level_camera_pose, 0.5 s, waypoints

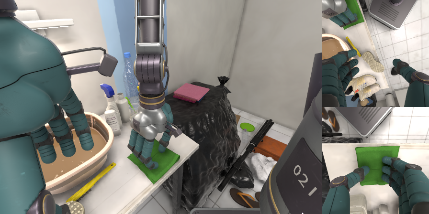R -40 487 413, -1 100 -2, -71 -2 -70, 43, tips 0 -36 231, 37 36 235, 0 36 234, -37 36 235. L -172 231 148, 0 100 0, 42 0 -91, 126, tips 0 78 232, 37 -76 235, 0 -76 235, -37 -76 235. Camera 519, -2 54 84, 100 4 0
R490622353499600498429498430043t500500500i500500500m500500500r500500500 L457558287500600500542500409126t500500500i500500500m500500500r500500500

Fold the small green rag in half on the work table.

R499622362498600498428497430047t500496502i500499500m500499500r500499500 L457558287500600500543500409127
